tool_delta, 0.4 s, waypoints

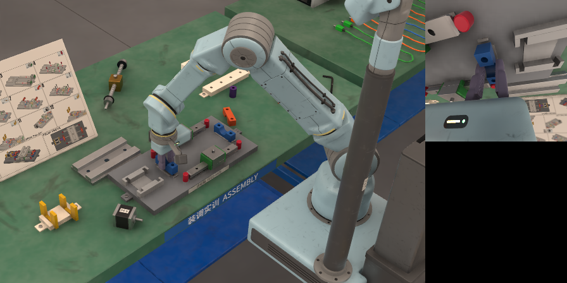R -77 1171 1334, -1 100 0, -72 -1 -70, 19. Base. Camera 1217, 3 63 77, 100 -4 0

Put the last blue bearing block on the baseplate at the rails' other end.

R500499506501500500481 B500500500
